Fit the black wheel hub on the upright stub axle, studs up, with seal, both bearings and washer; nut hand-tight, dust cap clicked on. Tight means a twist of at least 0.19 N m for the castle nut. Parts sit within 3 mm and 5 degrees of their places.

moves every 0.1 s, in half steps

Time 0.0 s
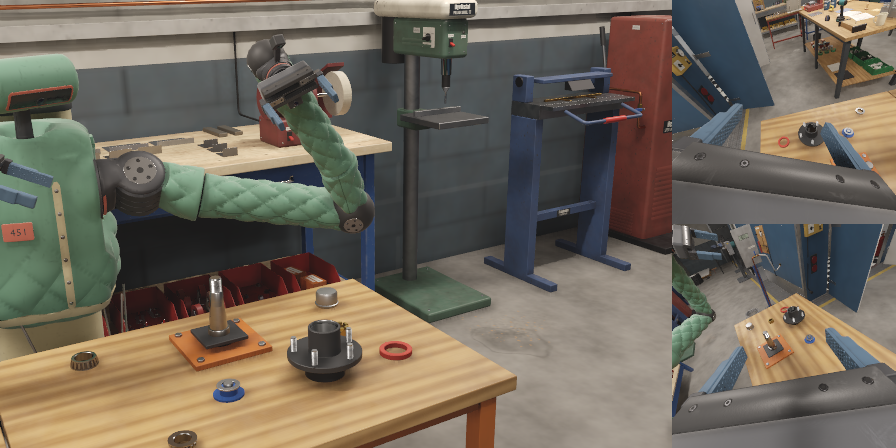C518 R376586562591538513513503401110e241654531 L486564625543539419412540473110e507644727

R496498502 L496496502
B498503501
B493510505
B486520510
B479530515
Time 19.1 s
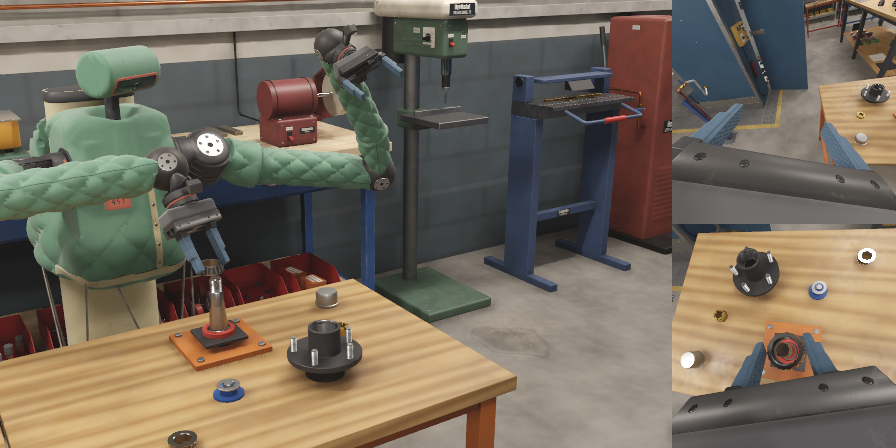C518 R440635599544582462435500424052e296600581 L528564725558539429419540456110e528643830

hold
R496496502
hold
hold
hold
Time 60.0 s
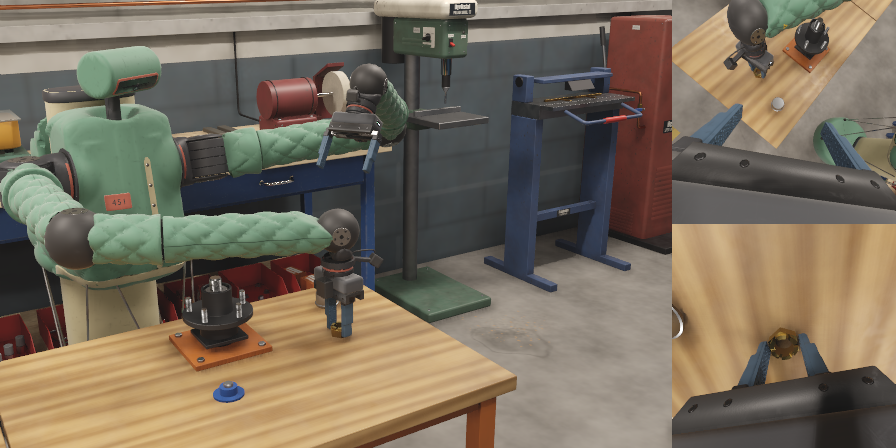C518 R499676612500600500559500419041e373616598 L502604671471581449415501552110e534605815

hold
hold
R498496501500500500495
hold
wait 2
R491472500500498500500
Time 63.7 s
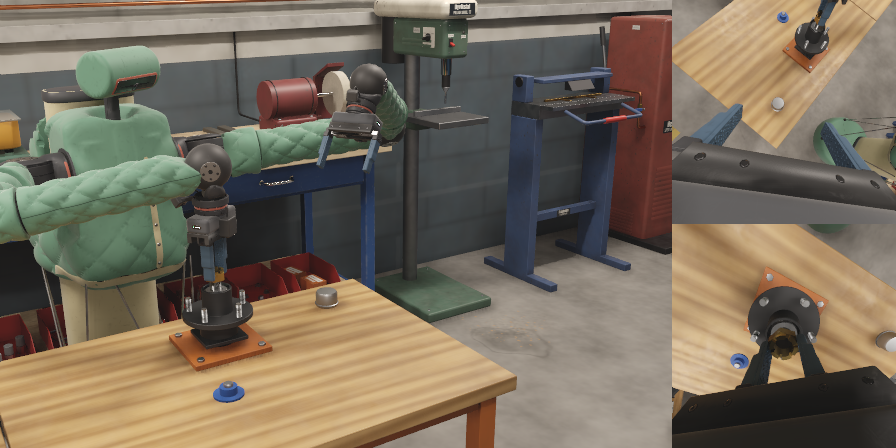C518 R439640601500600500535500594036e316606580 L502604671471581449415501552110e534605815

R496516502500498500500
R496510502
hold
hold
R496500502500544500500
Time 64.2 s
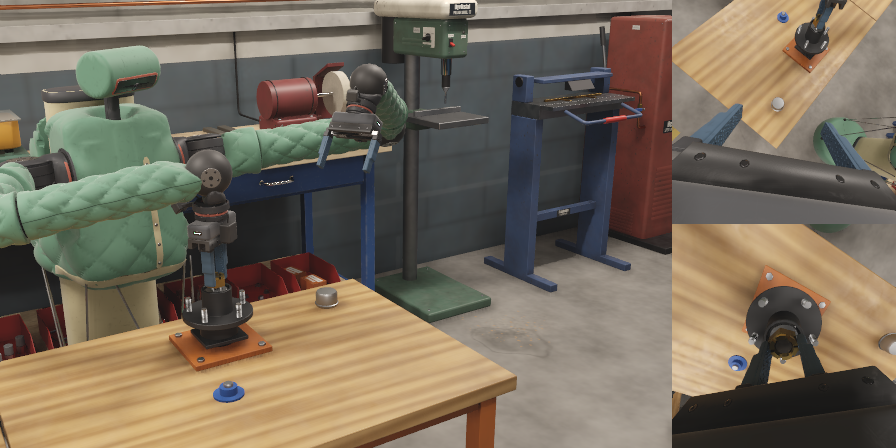C518 R439643601500600500535500594036e316608580 L502604671471581449415501552110e534605815

R496500502500590500500
R496500502500612500500e503492501
R496500502500612500500
R496500502500612500500
R496500502500610500500
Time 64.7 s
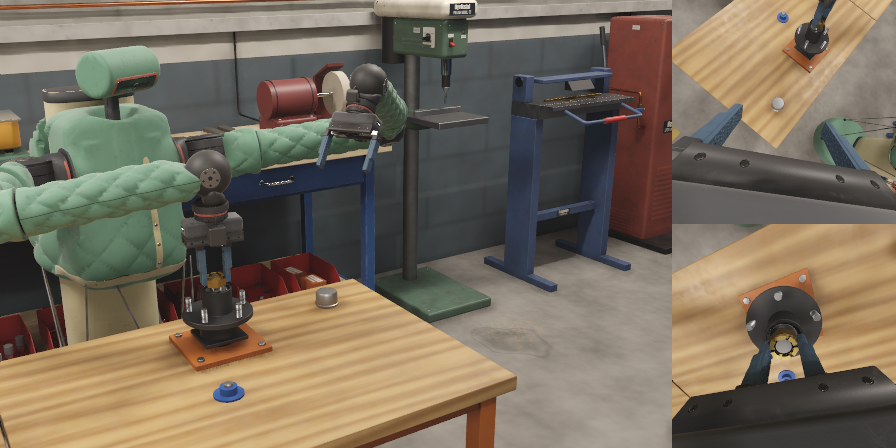C518 R439643601500600500595500530036e315605580 L502604671471581449415501552110e534605815

R497500504500612500500e510492502
R497500504500614500500
R497500504500614500500
R499500503500614500500
R499500503500612500500e508490502
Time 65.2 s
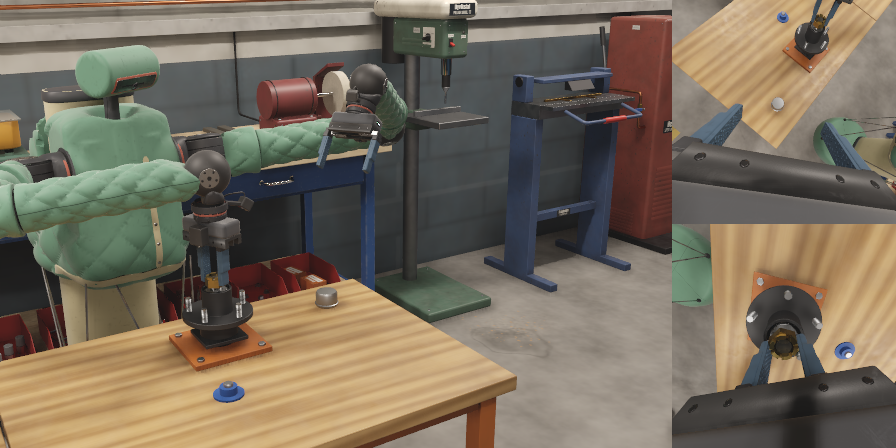C518 R439643601500600500583500444036e314602580 L502604671471581449415501552110e534605815

R499500503500614500500
R499500503500614500500
R501500502500614500500
R501500502500614500500e508486502
R501500502500610500500
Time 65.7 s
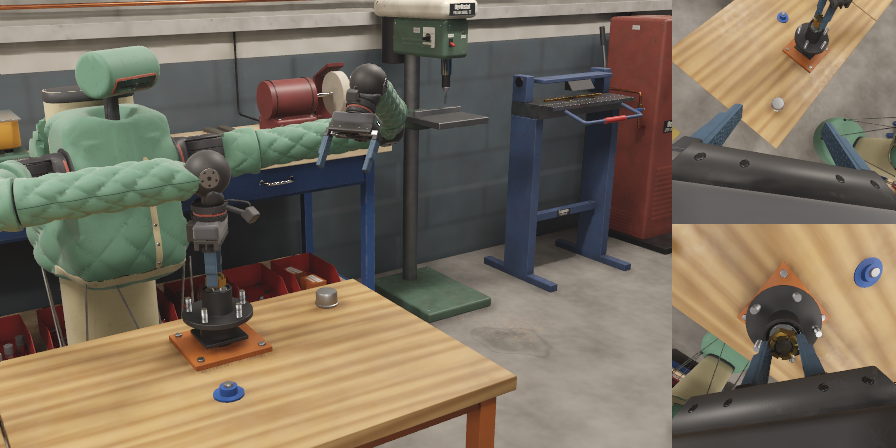C518 R438643601500600500488500401036e314598581 L502604671471581449415501552110e534605815

R500500500500614500500
R500500500500612500500
R500500500500612500500
R502500499500612500500e511486503
R499500498500614500500
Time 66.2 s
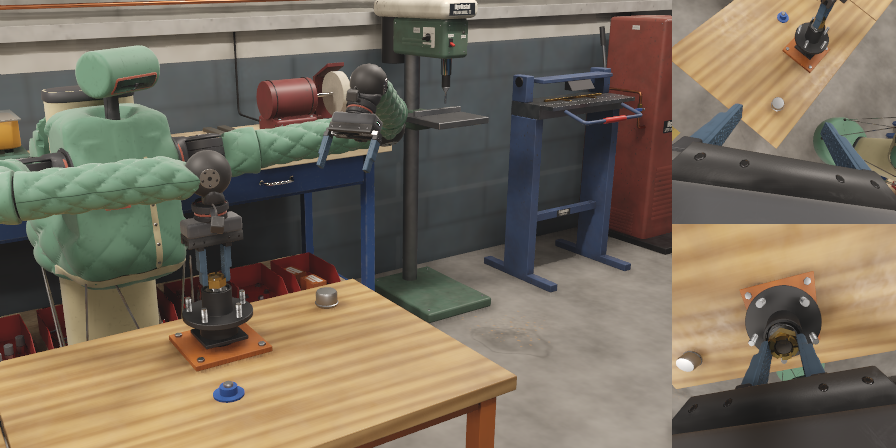C518 R439643601500600500409500458036e314594582 L502604671471581449415501552110e534605815

R499500498500612500500
R499500498500612500500
R499500498500612500500e509482504
R499500498500612500500
R497500499498604501515
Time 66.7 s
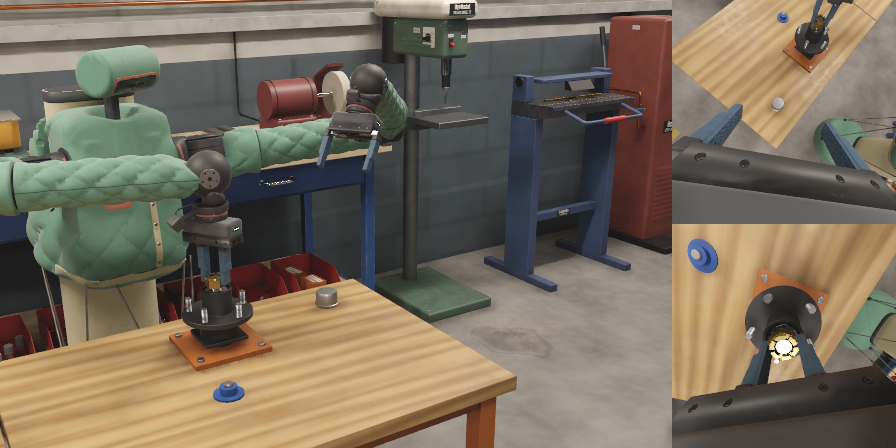C518 R439643601500600500416500554036e313589583 L502604671471581449415501552110e534605815

R497500499498568501500
R497500499500528500500
hold
hold
hold
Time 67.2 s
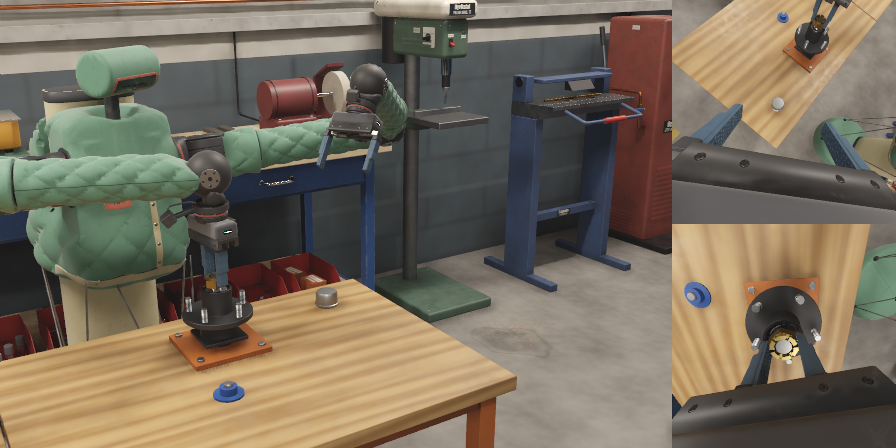C518 R439643601500600500436500577046e313588583 L502604671471581449415501552110e534605815

hold
hold
R496496502
hold
hold
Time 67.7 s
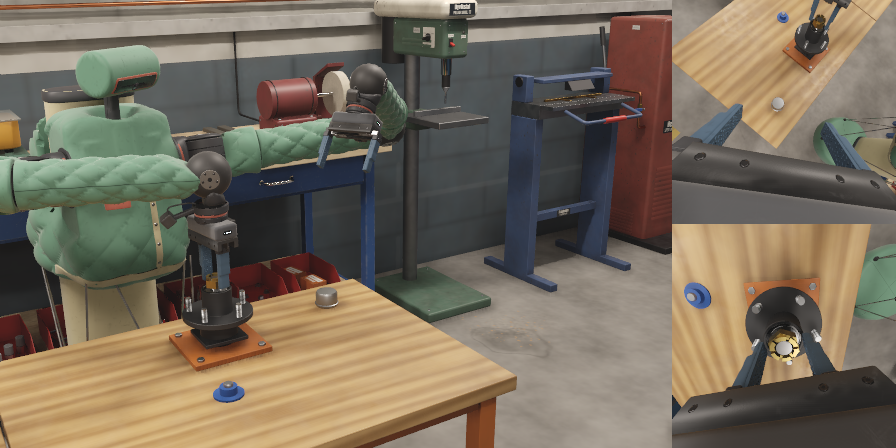C518 R439644601500600500436500577051e313588583 L502604671471581449415501552110e534605815

R498498501500456500500
R498498501500410500500
R497498499500392500500e512522496
R496496500500390500500
R496496502499390498500
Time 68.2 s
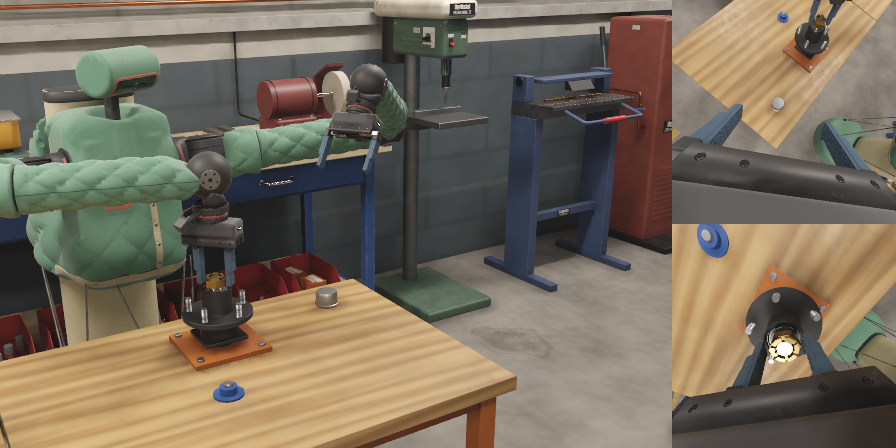C518 R439644601500600500402500518051e313591582 L502604671471581449415501552110e534605815

R496498502499386498500
R497498499500390500500
R498498501500388500500e517520498
R498498501500390500500
R496496502500388500500
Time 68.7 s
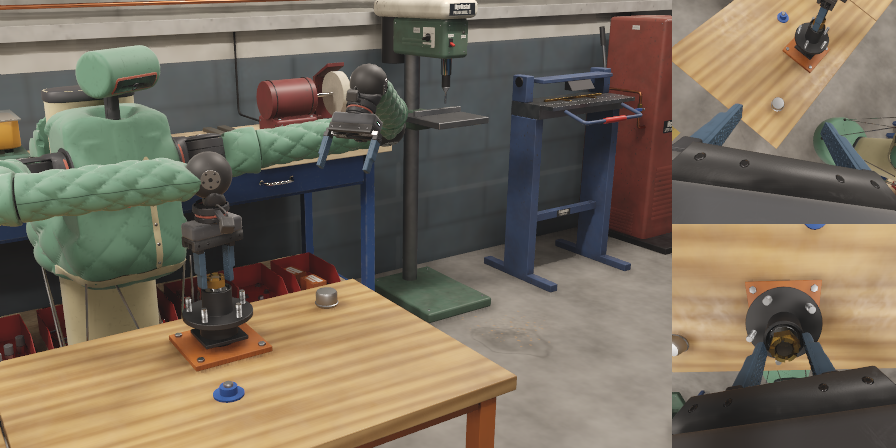C518 R439644601500600500433500426051e314596581 L502604671471581449415501552110e534605815

R496498502500388500500
R498498501500388500500e512520498
R497498499500388500500
R497496499500388500500
R496498502502390499500e508518498
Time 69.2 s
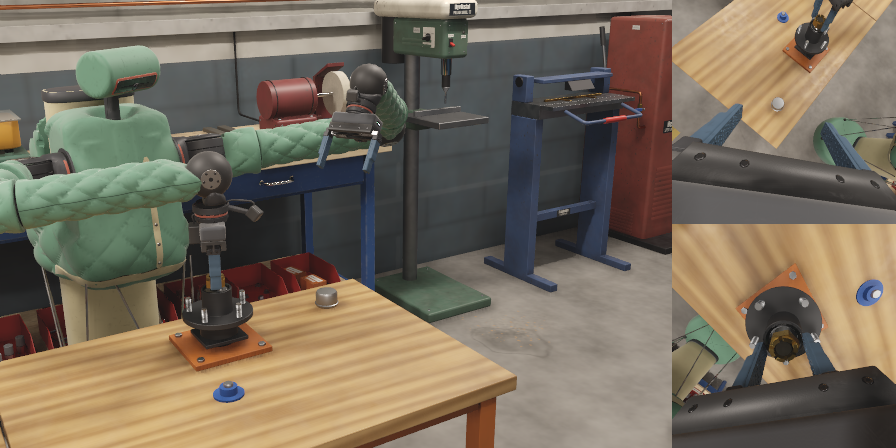C518 R439644601499600500528500404051e315600581 L502604671471581449415501552110e534605815

R496498502502390499500
R496498502500388500500
R498498501500388500500
R498496501499390498500e513514500
R497496499500388500500
